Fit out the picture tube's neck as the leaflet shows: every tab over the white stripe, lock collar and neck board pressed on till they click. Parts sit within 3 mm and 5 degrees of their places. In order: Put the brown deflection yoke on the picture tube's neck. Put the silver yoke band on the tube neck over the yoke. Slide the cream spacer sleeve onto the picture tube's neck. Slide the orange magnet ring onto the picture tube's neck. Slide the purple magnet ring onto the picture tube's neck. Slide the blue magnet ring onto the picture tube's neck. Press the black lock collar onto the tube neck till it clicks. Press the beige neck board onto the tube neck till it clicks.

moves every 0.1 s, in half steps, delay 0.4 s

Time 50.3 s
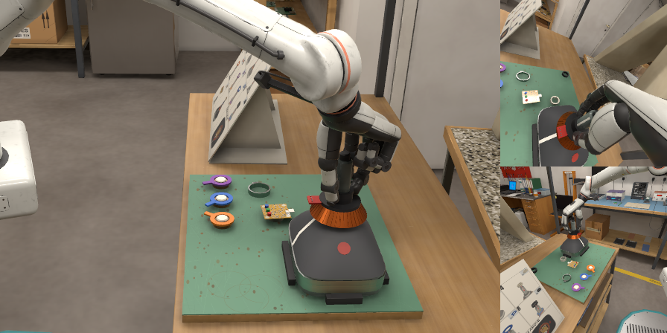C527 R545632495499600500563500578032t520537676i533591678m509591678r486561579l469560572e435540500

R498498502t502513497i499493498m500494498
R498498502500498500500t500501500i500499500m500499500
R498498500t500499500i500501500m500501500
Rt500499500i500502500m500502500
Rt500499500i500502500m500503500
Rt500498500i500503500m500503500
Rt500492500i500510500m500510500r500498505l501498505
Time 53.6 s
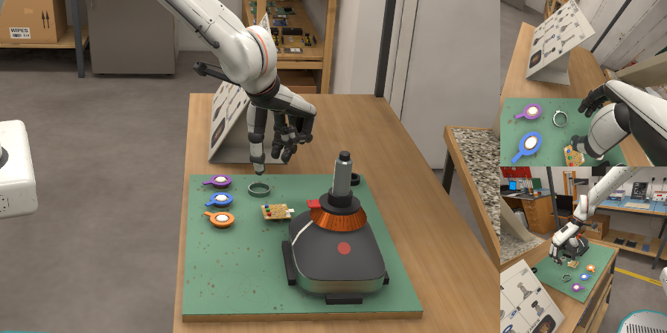C527 R515650553499600500556501583056t521527677i534605678m509605678r486557594l470555585e421523524

R496506501
hold
hold
R500498500502502500500
R502502502502508500500
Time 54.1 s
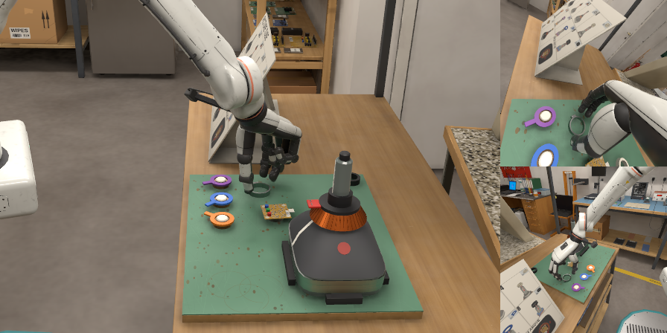C527 R512663560500600499555501583056t521527677i534605678m509605678r486557594l470555585e424526526

R502506502500514500500
R500508500500512500500
R500508500
R500508498
R500508500
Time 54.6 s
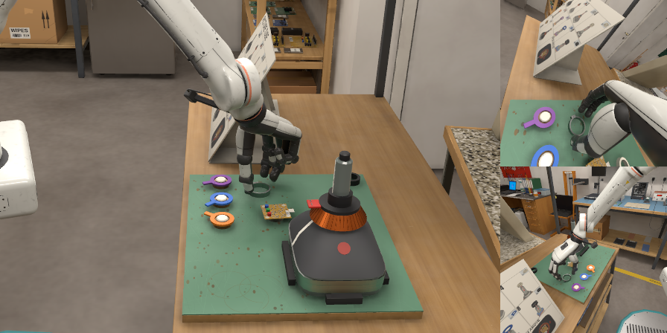C527 R512663560500600500559500581056t521527677i534605678m509605678r486557594l470555585e424526526

R498506500
R498504500
R498502498
R498504498
R498498500
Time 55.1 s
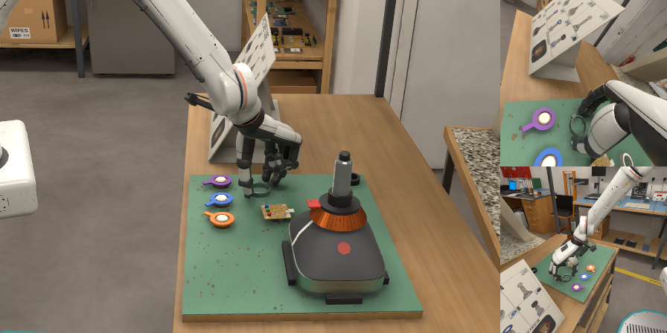C527 R512666560500600500562500579056t521527677i534605678m509605678r486557594l470555585e426527527

hold
hold
hold
hold
hold
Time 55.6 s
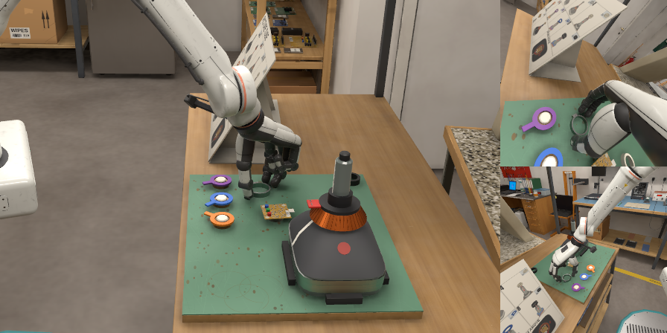C527 R512666561500600500562500579056t521527677i534605678m509605678r486557594l470555585e426527527

R500498498t500502500i500498500m500499500
Rt500506500i500494500m500495500
hold
Rt500505500i500494500m500495500
Rt500504500i500494500m500495500
Rt500504500i500494500m500495500
R498500498t500499500i500499500m500495500
Rt500502499i500497499m500499499
R498502498t500507499i499496499m500498499r500500498l500500499
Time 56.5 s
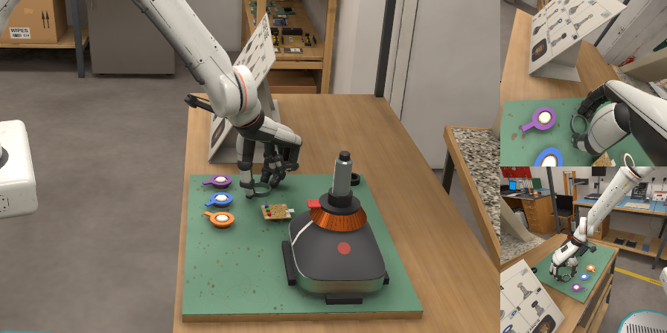C527 R512666560500600500562500579045t521533677i534599678m509599678r486557594l470555585e426527527

Rt501511498i499494499m500498499r500500496l501500496
Rt501512498i499494499m500497499r500500496
R498502500t501512498i499493499m500496499r500500496l501501496
Rt501511498r500500496l501501496
Rr500500496
Ri499494498r500501496l500501497
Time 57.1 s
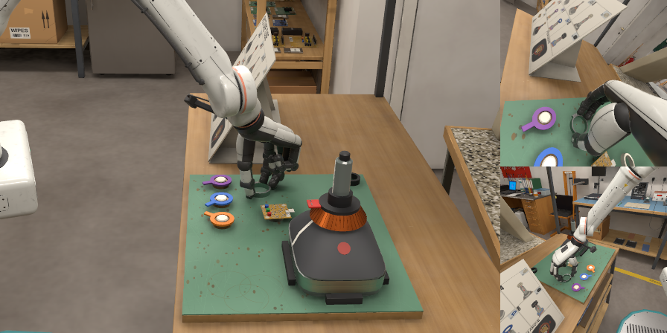C527 R512666560500600500562500579041t521534677i534596678m509596678r486557591l470555581e426527527

Rt501510498r500501496l500501497
R498500498t501509498m500497499r499501496l500501497
R498498498t501508499i499495499m500498499r499501496l500501497
R498482498t501507499
R499460496500502500500t501506499i499496499r500502498l500501499
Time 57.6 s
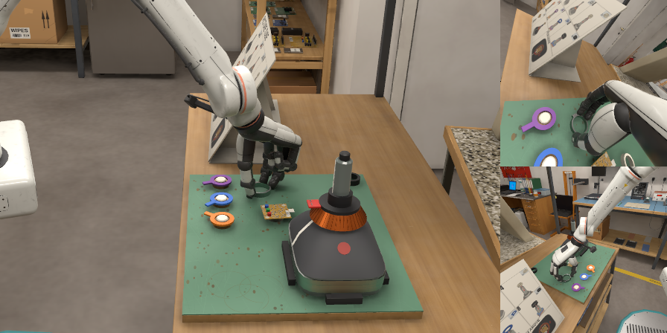C527 R512666560500600501562500579041t521534677i534596678m509596678r486557585l470557577e426527527

R507438484500512500500t501506499m500499500r500502500
R516428468500524500500r500502501l501500501
R521428455500532500500r500501502l501499502
R522434450498536500500r500500502
R522438452498536500500
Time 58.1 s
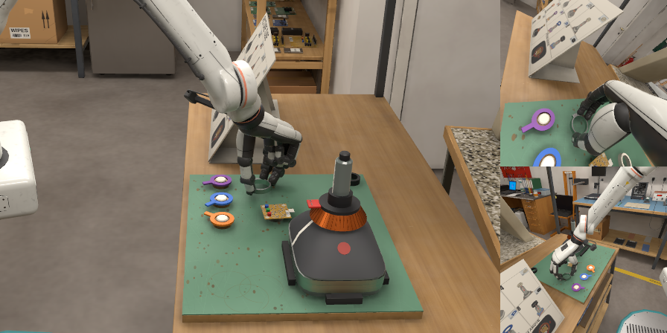C527 R513661560500600500563500578041t521534677i534596678m509596678r486559581l469559573e421523526

R524440450498536500500
R524444450498536500500
R524446450498536500500
R522450452498534500500
R522452452498534498500
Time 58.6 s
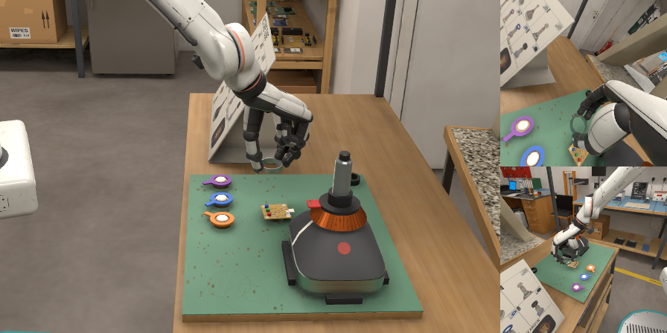C527 R519641546500600501586500551042t521534677i534597678m509597678r486560583l470558575e410516523

R524452452496536499500
R524452452496536501500
R522456450498536500500
R524456450498536498500
R524456450496536499500
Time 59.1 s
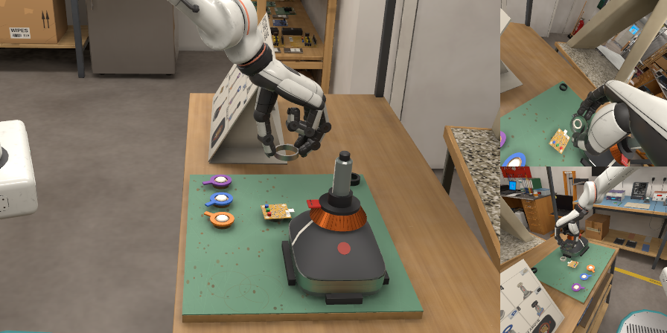C527 R525628534500600501598500522042t521534677i534597678m509597678r486560583l470558575e404513522

R524456450496536501500
R525458447496536501500
R527458445496536501500
R526460443496536501500
R526464443496534501500
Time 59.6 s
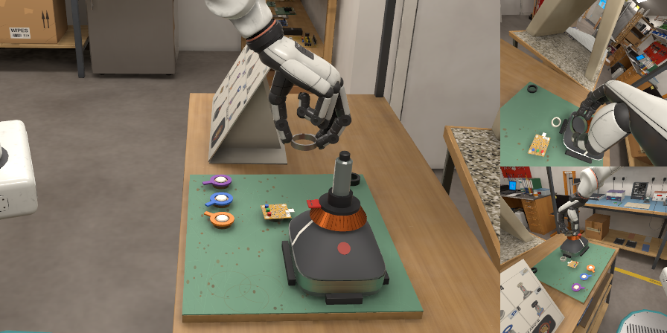C527 R532616520500600501599500487042t521534677i534597678m509597678r486560583l470558575e403513522

R528472441498534500500
R530484438498534500500
R525510447496534501500
R517538464496532501500
R508566482496532499500
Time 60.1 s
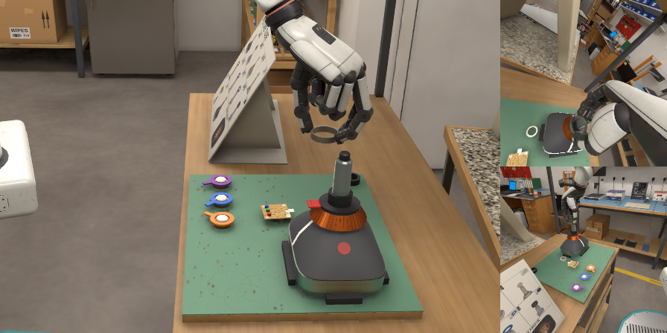C527 R540605503500600501588501452042t521534677i534597678m509597678r486560583l470558575e409516521

R501582494496534499500
R498580502498528500500
R497566503498518500500
R496540501498508500500
hold
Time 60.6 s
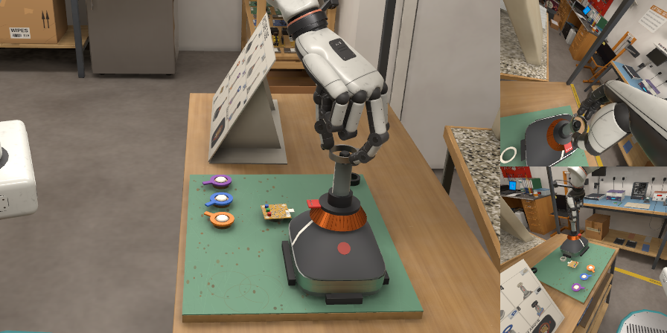C527 R545615494500600501570501429042t521534677i534597678m509597678r486560583l470558575e420522520

R498500500
hold
hold
R498498502500504500500
R501500506500508500500
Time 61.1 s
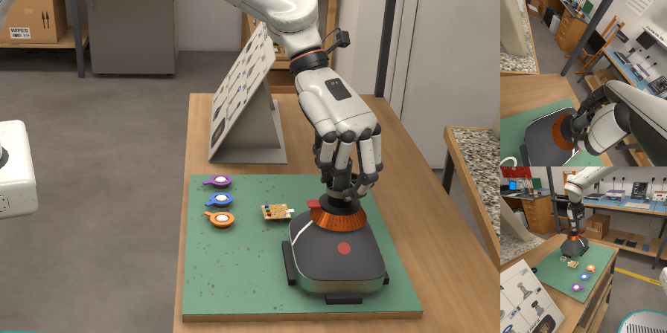C527 R545627494500600500561500421042t521534677i534597678m509597678r486560583l470558575e424525521

R501504506
R500504502498502500500
R498502498
hold
R498504500
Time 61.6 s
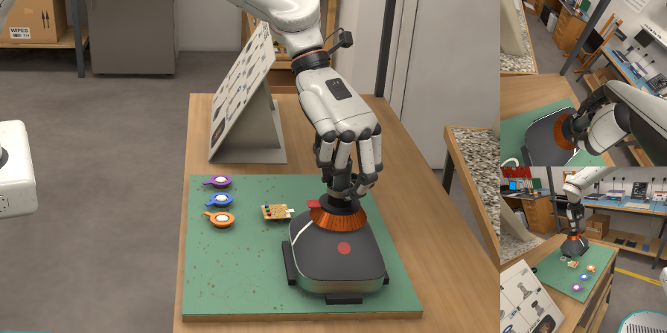C527 R545628495500600500558500419042t521534677i534597678m509597678r486560583l470558575e425526522

R498508500
R498510500
R498508500
R498508500
R498508500
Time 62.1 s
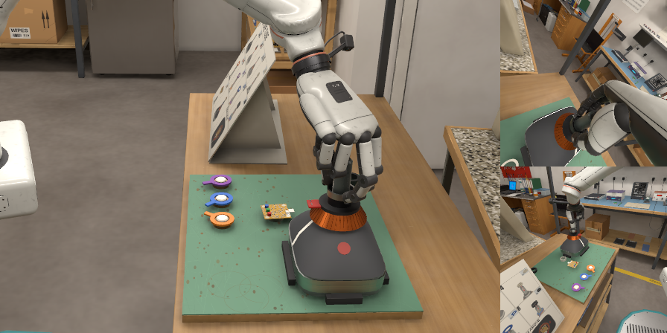C527 R545629495499600500558500419042t521534677i534597678m509597678r486560583l470558575e426527522

R498506500
R496504501
R496502499
R498502498
R498498500
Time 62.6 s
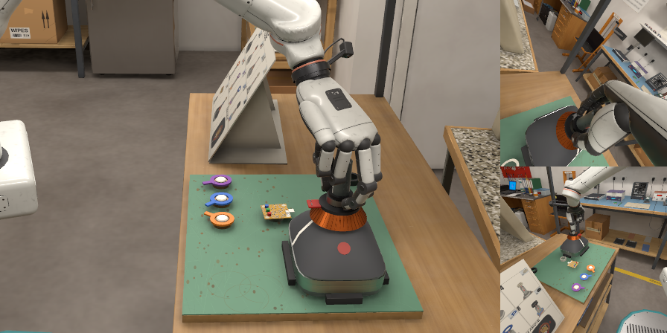C527 R545632495499600500558500419042t521534677i534597678m509597678r486560583l470558575e427528522

Rt500506499i500497500m500498499
hold
hold
hold
hold
Rt500504500i500498500m500499500
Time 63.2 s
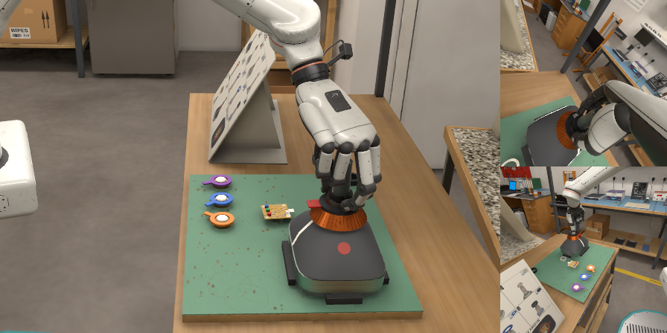C527 R545632495500600500558500419042t521534677i534597678m509597678r486560583l470558575e427528522

R498498498502502500500t500501500i500499500m500499500
Rt500499500i500501500m500501500
Rt500499500i500502500m500502500
Rt500498500i500503500m500503500
R498496500t500497500i500503500m500503500
R498482500t500494500i500509500m500506500r500499503l500499502
R498462500t501496500i500507500r500498506l500498506
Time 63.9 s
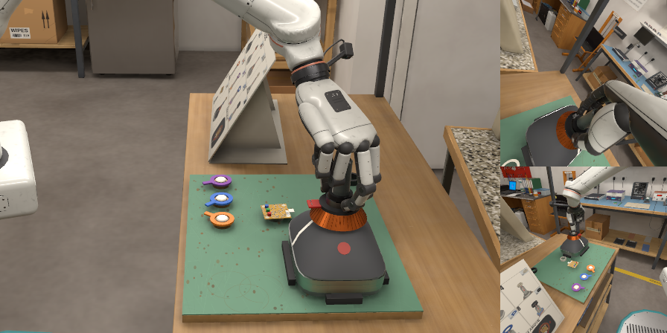C527 R545632495500600500557501418044t521532677i534597679m509597678r486560583l470558575e427528522

R498440500500498500500t501498500i500504500r500498507
R498426500r500499506l501499505
R498422500
R498426500t500501500r500500503l501500503
R500438500l500500502
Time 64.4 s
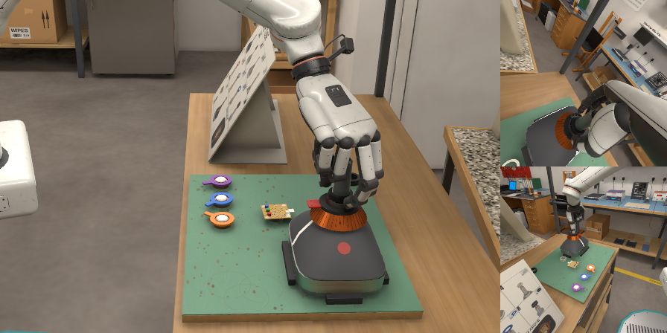C527 R545627495500600500558500418056t521527677i534606679m509604678r486558588l469556579e424526522

R500454500
R498474500
R498486500
hold
hold
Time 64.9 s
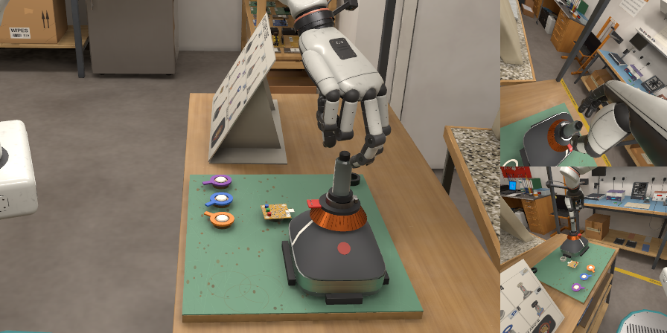C527 R545608495500600500558500419056t521528677i534606679m509605678r486557593l470555584e421523522

R498490521500488498500t500504500i500495500m500497500
R500488545500476498500t500506500i500493500m500492500
R498498558500470500500t500506500i500493500m500494500
R500516555500466500500t500505500i500493500m500495500
R500526549502464498500t500505500m500496500
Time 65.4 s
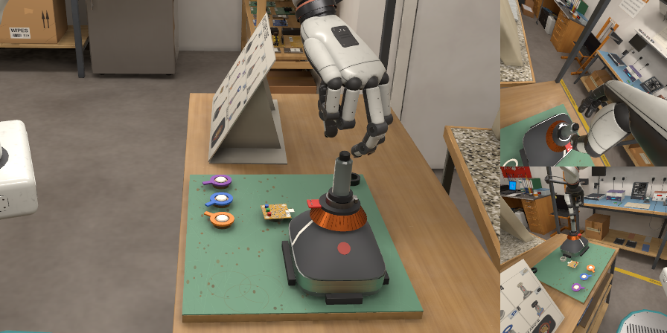C527 R546606497500600500561500421054t521529677i534605679m509604678r486557594l470555584e419522522

R500532545502466500500t500502499i499497499m500499499
R498536539502466500500t500506499i499496499m500496499r500500498l501500499
R500538537502464500500t500502500i500499500m500499500r499500500l501500500
R499538533502464498500r500500501
R499540531503466497500l500500501
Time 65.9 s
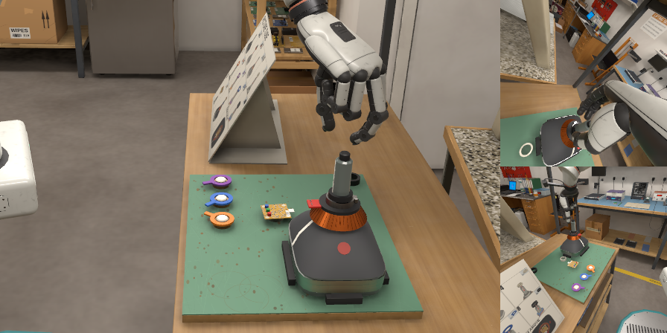C527 R546609510500600499581500441037t522537677i534595679m509596678r486557594l470555584e416520524

R498542527504466499500
R497542525504464499500
R499544525504464499500
R499544523502466500500
R498546521502466500500
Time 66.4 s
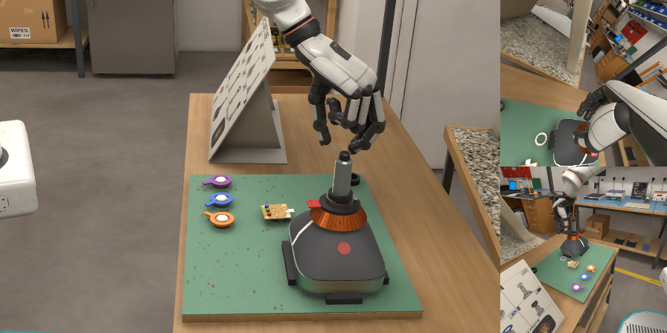C527 R546620520500600499596500472034t522539677i534594678m509594678r486557594l470555585e417520524

R498546521503464497500
R500548518503464497500
R499550516504466499500
R499552515504466499500
R499554515504466499500
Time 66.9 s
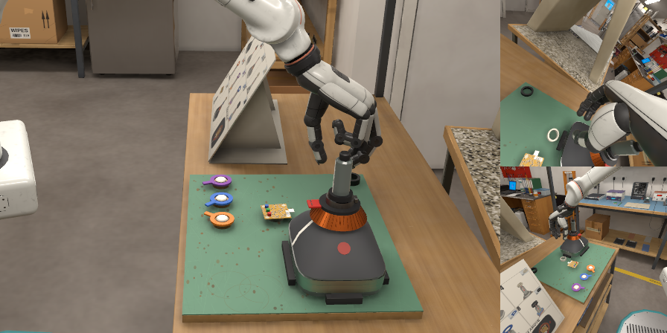C527 R547634527500600499600501509034t522539677i534594678m509594678r486557594l470555585e422524522

R499558515504466499500
R498560511502466500500
R499558506502472498500
R498550502504482499500
R498528500504492499500
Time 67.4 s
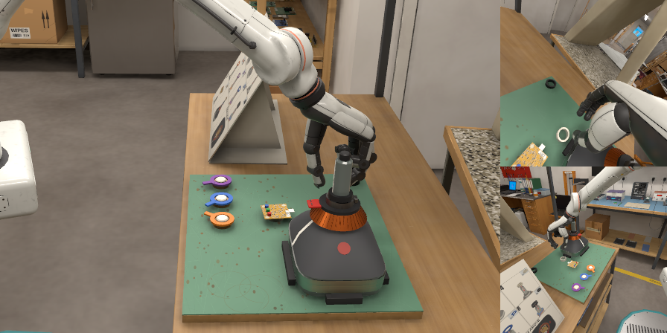C527 R547647532500600499592501539034t522539677i534594678m509594678r486557594l470555585e431531519

hold
hold
R498498500500500500500
hold
R503502503
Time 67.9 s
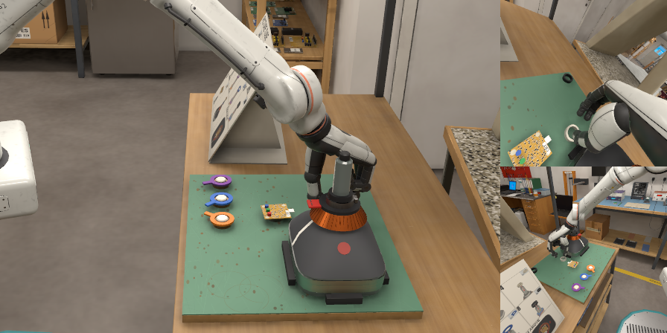C527 R547660533500600500583500555034t522539677i534594678m509594678r486557594l470555585e437538517

R508506507
R510512508
R508516507
R503518505
R500518502
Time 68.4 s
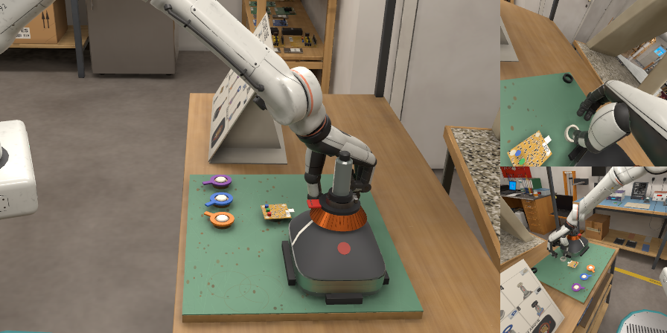C527 R548660533500600500583500555034t522539677i534594678m509594678r486557594l470555585e438539518

R503514503
R508504508
R514498515
R516498517
R518498515
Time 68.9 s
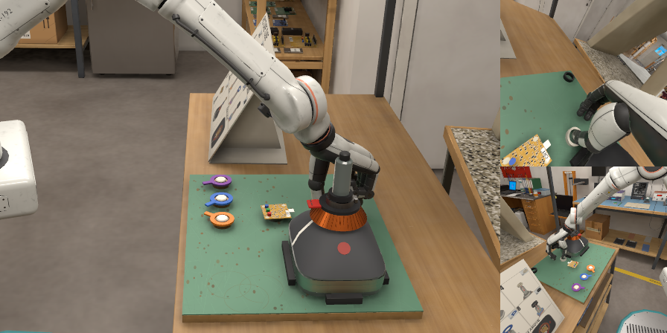C527 R550666535500600500583500555034t522539677i534594678m509594678r486557594l470555585e440542518

R515498513
R508492510
R500482502
R495470497
R495464497
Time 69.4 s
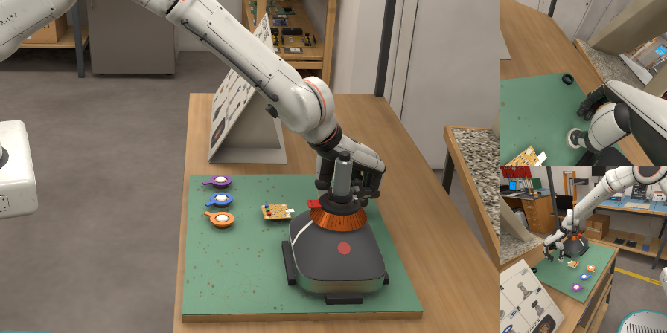C527 R554666539500600500583500555034t522539677i534594678m509594678r486557594l470555585e443546520

R498468500
hold
hold
hold
hold
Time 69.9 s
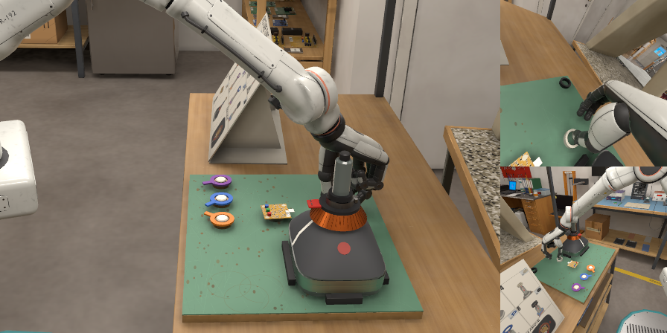C527 R555659539500600500583500555034t522539677i534594678m509594678r486557594l470555585e440542520

R484500491t500495500i500505500m500504500
R471502482t500491500i500509500m500509500
R469506480
R474510483
R483508489
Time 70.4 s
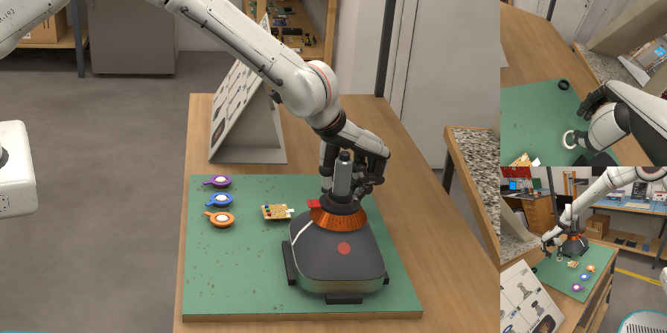C527 R554659539500600500583500555034t522539677i534594678m509594678r486557594l470555585e440542520

hold
R496498501
hold
R498500500
R498508500
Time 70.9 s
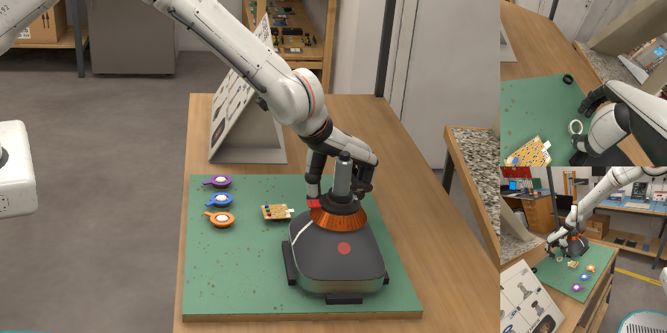C527 R548661535500600500583500555051t522530677i534603678m509603678r486557594l470555585e438539518

R496518499
R496522499
R498520498
R498514500
R498508500
Ri500501500
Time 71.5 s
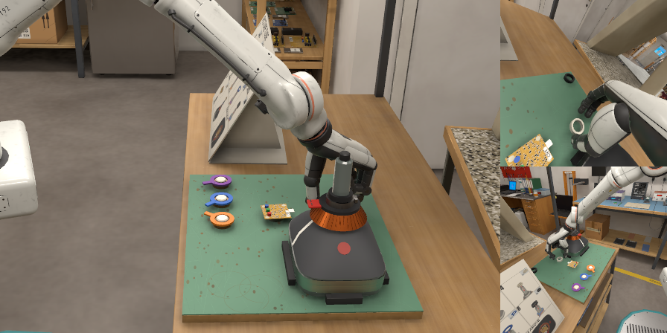C527 R548664535500600500583500555051t522530677i534603678m509603678r486557594l470555585e439540518

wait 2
Ri500502500
Rt500503500i500497500m500497500
Rt500506500i500495500m500495500
R498502500
Rt500506500i500494500m500495500
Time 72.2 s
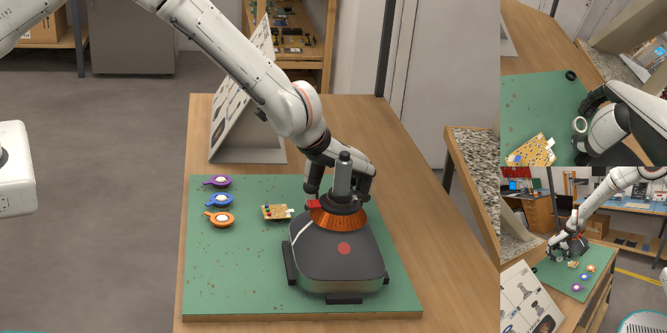C527 R548666535500600500583500555051t522530677i534602678m509603678r486557594l470555585e440542518

Rt500506500i499493500m500495500
R496502501i500494500m500495500
Rt500506499i500492499m500495500
R496502499t500506499i500492499m500495500
Rt500501499i499492499m501500500
Rt500502499i499499499m500499499
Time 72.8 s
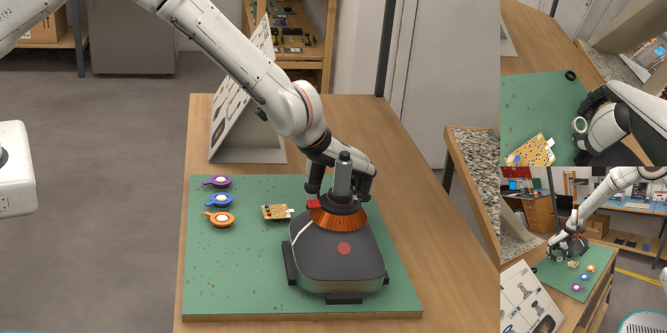C527 R548666535500600500583500555037t522538677i534597679m509595678r486557594l470555585e440542518

Rt500507499i499497499m500498499r500500497l500500498
R496500499t501511498i499496499m500495499r500500496l501500496
Rt501511498m500495499r500500496
Rt500511498i499494499r500500496l501501496
Rm500495498r500500496l501501496
